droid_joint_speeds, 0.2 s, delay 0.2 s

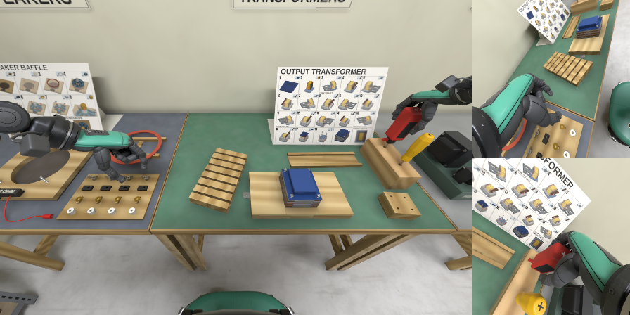R joints 72 67 -57 60 84 -60 -13, 589 -549 177, 0 0 -100, 100 2 0, 62, tips 15 8 124, 21 86 126, 4 86 125, -12 86 122, -27 88 109. L joints 9 57 7 120 85 -83 -15, 402 264 165, -12 -12 -99, -71 70 1, 26, tips 15 -18 125, 15 -75 126, 6 -43 74, -10 -40 66, -22 -39 60. Torso joints 282. Base. Head 0 42. Camera 120 0 517, 68 0 -73, 0 -100 0

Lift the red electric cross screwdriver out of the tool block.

[0.00, 0.00, 0.00, 0.00, 0.00, 0.00, 0.00, 0.46, 0.000, 0.021, 0.000, 0.000, -0.020, 0.000, 0.000, -0.019, 0.000, 0.000, -0.019, 0.000, 0.000, -0.020, 0.000, 0.00, 0.00, 0.00, 0.00, 0.00, 0.00, 0.00, 0.73, 0.000, 0.000, 0.000, 0.000, 0.000, 0.000, 0.000, 0.000, 0.000, 0.000, 0.000, 0.000, 0.000, 0.000, 0.000, 0.000, 0.000, 0.000, 0.00, 0.00, 0.00]
